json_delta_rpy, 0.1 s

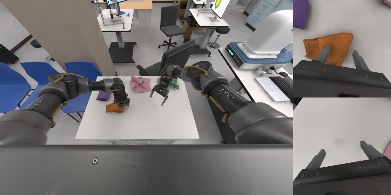R 535 -84 855, -38 33 -86, 64 77 1, 108. L 505 195 841, 26 16 -95, -7 -98 -19, 68. Base. Camera 119 0 1553, 53 0 -85, 0 -100 0

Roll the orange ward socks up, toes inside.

{"left": {"position": {"x": -0.5, "y": 0.1, "z": -1.3}}}
